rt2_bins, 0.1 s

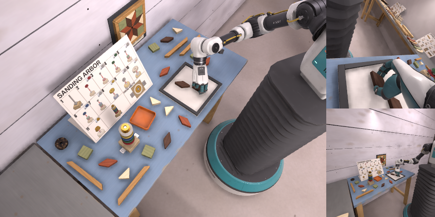R 342 -288 31, 0 0 -100, 28 96 0, 32, tips 15 24 124, 24 70 125, 7 71 125, -10 41 60, -21 40 54. Base. Camera 810 260 1051, -21 -43 -88, -92 38 3

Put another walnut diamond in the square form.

0 128 128 128 128 128 128 180 127 126 128 129 129 128 128 129 128 128 128 128 128 128 128 128 128 128
